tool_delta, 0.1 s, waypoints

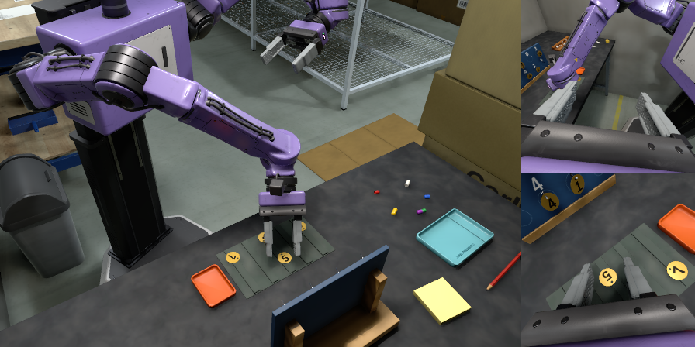R 53 669 542, 4 73 -68, -100 0 -5, 48. L 53 414 904, -63 37 -68, -68 14 71, 94. Camera 1554, 1 65 76, 100 -1 0

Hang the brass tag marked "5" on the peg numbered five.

R492501508501500499497 L500500500
